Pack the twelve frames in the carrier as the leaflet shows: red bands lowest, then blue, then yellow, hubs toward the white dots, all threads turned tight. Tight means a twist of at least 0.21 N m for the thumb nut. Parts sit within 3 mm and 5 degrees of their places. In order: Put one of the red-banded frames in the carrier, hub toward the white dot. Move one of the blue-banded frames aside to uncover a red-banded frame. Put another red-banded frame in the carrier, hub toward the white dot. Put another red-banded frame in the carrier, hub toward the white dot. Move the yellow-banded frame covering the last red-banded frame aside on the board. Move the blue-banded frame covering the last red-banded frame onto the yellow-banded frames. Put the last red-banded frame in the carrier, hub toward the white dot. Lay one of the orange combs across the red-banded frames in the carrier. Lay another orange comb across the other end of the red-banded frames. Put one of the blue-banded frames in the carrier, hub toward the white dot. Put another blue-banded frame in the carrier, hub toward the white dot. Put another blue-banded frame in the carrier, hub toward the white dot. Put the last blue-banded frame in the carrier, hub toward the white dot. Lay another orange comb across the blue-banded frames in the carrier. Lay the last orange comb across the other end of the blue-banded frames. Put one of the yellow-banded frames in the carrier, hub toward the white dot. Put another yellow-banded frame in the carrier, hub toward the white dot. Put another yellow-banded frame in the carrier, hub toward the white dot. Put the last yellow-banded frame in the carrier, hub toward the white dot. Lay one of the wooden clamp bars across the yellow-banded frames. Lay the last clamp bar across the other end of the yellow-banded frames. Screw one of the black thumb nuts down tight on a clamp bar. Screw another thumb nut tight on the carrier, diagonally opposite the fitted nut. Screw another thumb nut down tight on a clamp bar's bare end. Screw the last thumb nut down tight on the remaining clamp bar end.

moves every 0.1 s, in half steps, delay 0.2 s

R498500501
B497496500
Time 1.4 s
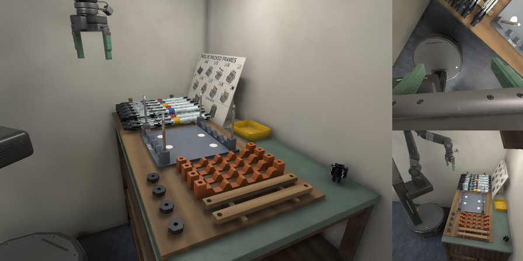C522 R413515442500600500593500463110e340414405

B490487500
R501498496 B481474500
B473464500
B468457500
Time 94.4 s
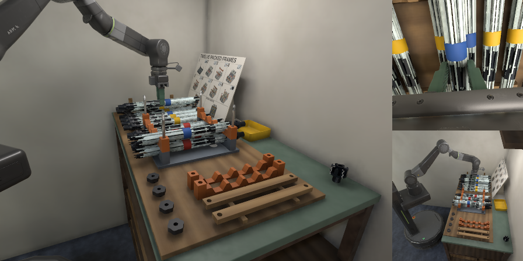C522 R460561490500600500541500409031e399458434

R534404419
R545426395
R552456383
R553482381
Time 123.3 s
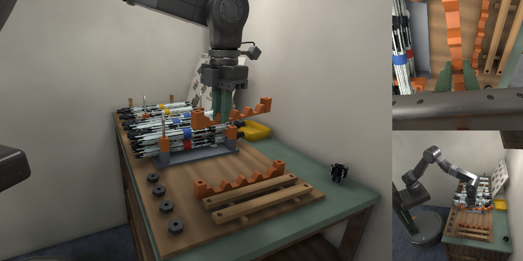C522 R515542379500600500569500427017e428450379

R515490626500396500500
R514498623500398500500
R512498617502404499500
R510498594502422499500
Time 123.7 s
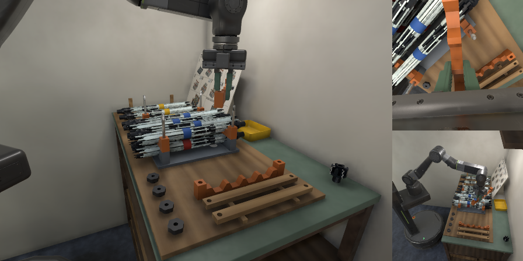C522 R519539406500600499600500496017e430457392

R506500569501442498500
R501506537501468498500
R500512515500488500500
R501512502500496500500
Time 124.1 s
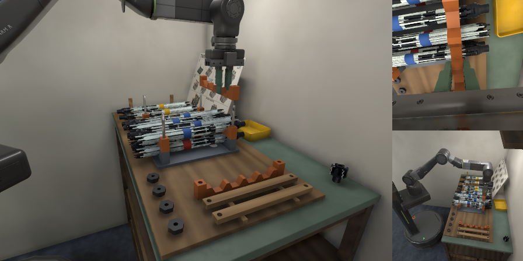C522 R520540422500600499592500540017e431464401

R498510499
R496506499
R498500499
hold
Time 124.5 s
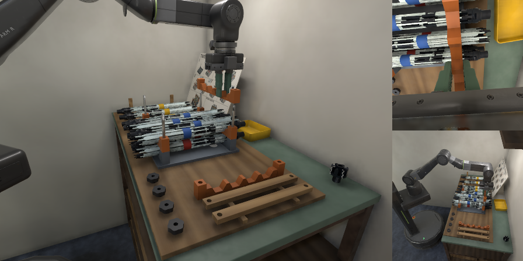C522 R521542423500600499591500541017e432465401

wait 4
R497498497
hold
hold
hold
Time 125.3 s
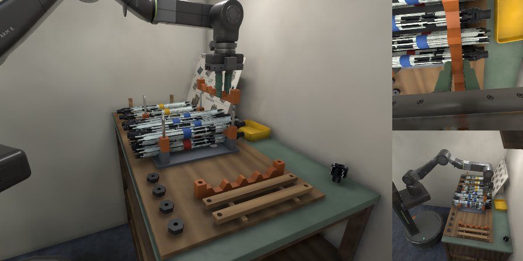C522 R521542423500600499591500541017e432465401

R498500501502500499500
R498504501
R496510499
R496514499
R498510499
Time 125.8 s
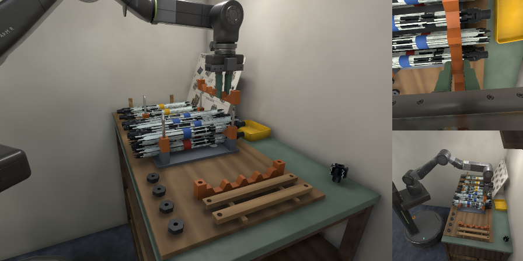C522 R521543423500600500591500541017e432465401

R498504499
R498500499
hold
hold
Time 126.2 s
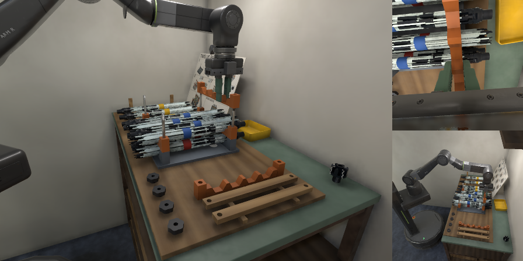C522 R521546423500600500591500541017e432466401

R498522499
R498546501501500502500
R498560501
R498558499
R498542499
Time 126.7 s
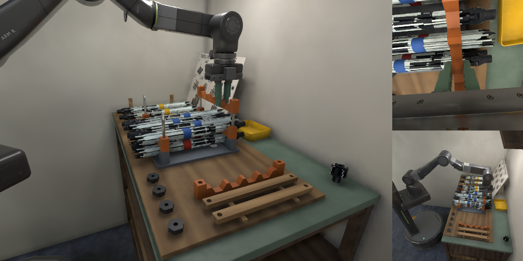C522 R521553423499600500591501541017e434470402

R498520499
R498506499
hold
hold
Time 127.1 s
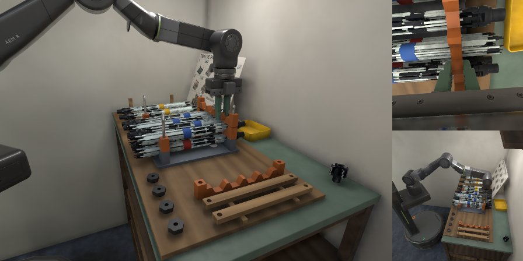C522 R521561423500600500591500541017e435472402

hold
R496498499500500500511
hold
hold
hold
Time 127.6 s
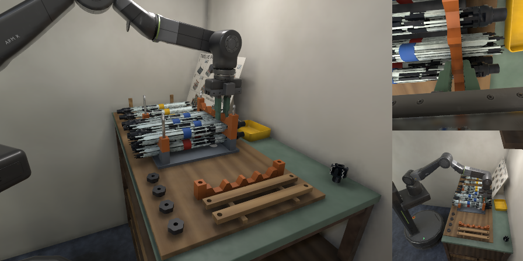C522 R521561423500600500591500541017e435472402

hold
hold
R498482501
R498462501
R498430499
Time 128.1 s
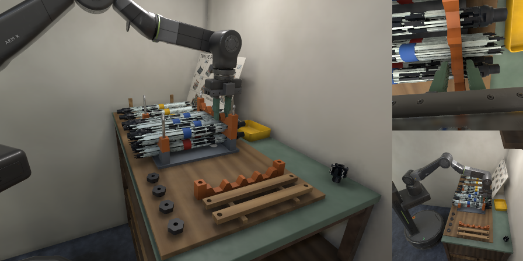C522 R521560423500600500591501541028e435471402

R498410494500504500500
R496416476500516500500
R496438453500530500500
R494466423500552500500
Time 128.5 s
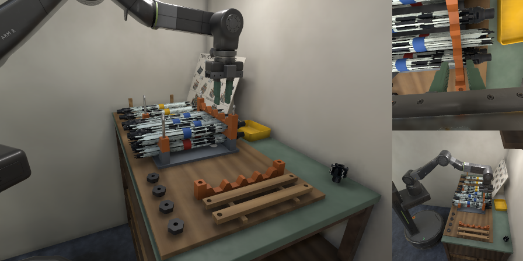C522 R521544421500600500593500536028e432465400

R493488396500572500500
R493500378500584500500
R491506370500590500500
R490526368500592500500
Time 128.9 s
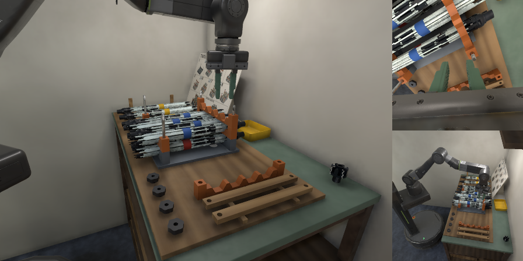C522 R520540400500600500599500487028e431457389

R493552370499592498500
R492580376500586500500
R493598388500578500500
R494604415498560501500
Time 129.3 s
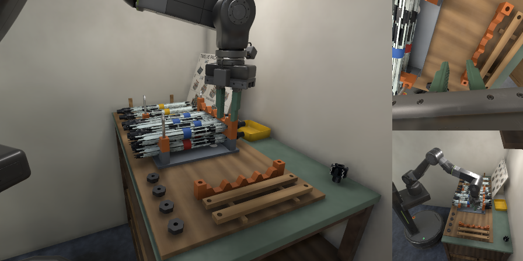C522 R518551372500600501569500427028e433456376

R494594446498538501500
R497568474499520498500
R497540490
R498516499
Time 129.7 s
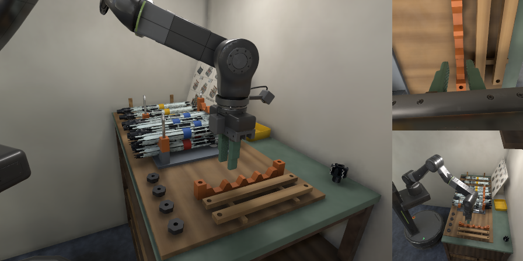C522 R518571358500600500541500409028e439464369

hold
R498498501
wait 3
R499498502
hold
hold
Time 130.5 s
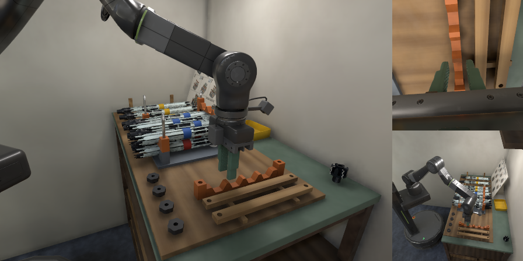C522 R518574358501600500541500409028e440465369

hold
R498508501
R498520501
R498530501
R498534501
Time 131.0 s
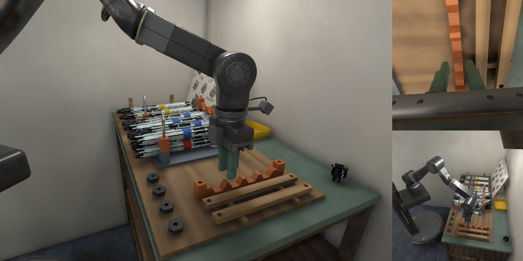C522 R518575358500600500541500409028e440466370

R498530501
R498522501
R498514501
hold
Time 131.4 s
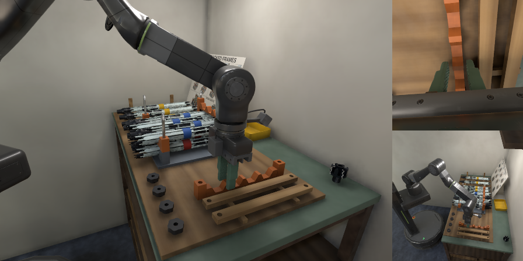C522 R518582359500600500541500409028e443470370

R498500499
R498498499500500500472
hold
hold
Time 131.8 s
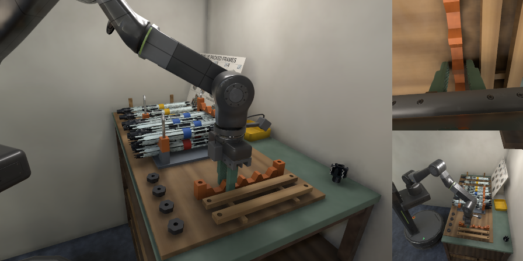C522 R518583358500600500541500409028e443470370

hold
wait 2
R498482501
R498462501
R498430501
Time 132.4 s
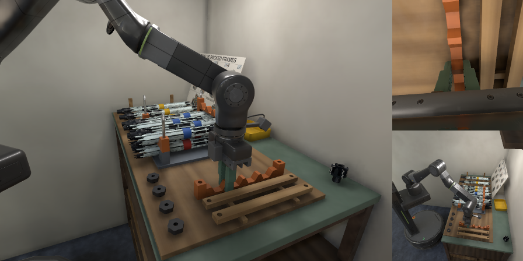C522 R518582358500600500541500409017e442470370

R498406499
R496388501500498500500
R491386504500494500500
R476388519500478500500
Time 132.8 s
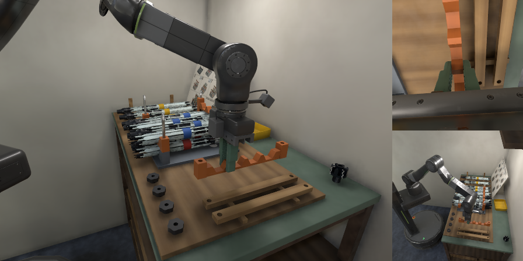C522 R518564359500600500542500409017e436460369

R456394536500460500500
R433418559500438500500
R415446576498420501500
R404472583498410501500
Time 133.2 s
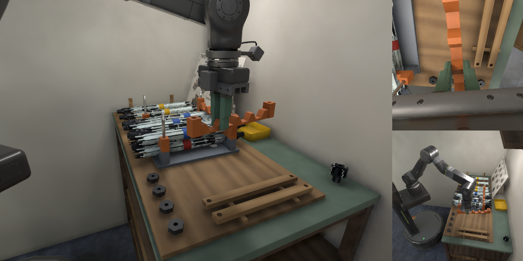C522 R509542366501600500567500425017e424445373

R399490587501406502500
R399498587501406502500
R402498584500408500500
R412498575502418499500
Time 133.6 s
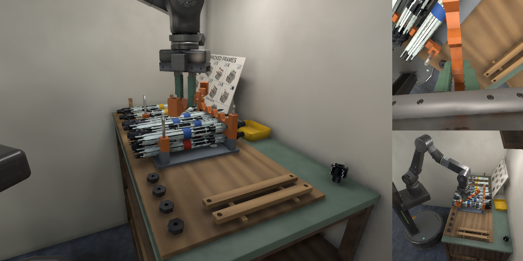C522 R488539385500600500599499486017e407433380

R426500563502432501500
R449502542501454502500
R471504524500474500500
R488512509500488500500
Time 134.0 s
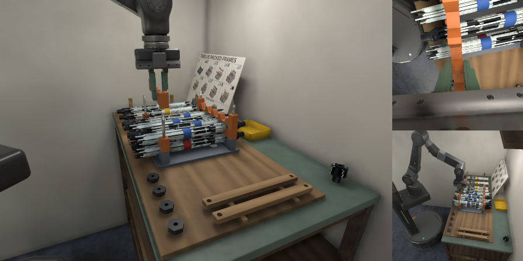C522 R472539399500600500593500537017e397427384

R496520501
R498514499
hold
hold
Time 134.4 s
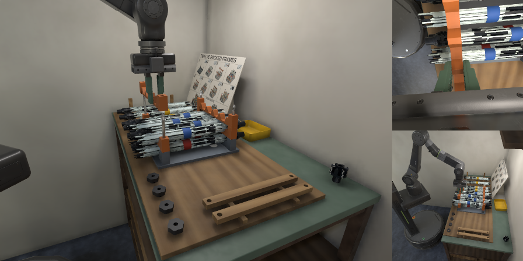C522 R471542400500600500591500542017e397428385

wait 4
R499500498
hold
hold
hold
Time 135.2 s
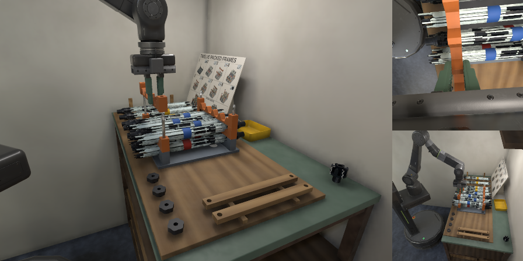C522 R471542400500600500591500541017e398428385

R496500501502500499500
R496504501
R498512501
R498516501
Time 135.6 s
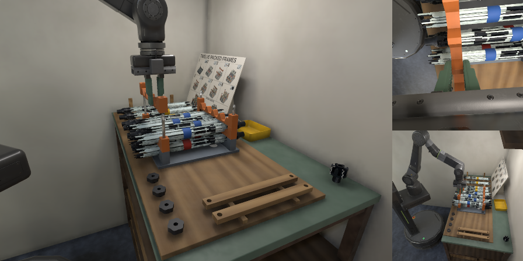C522 R471543400501600501591499541017e398428385

R498510501
R498504499
R498500499
hold
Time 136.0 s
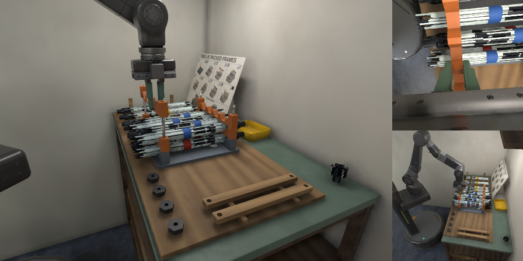C522 R471546400500600500591499541017e399429386

hold
R498522501
R498546501
R498560499
R498560499
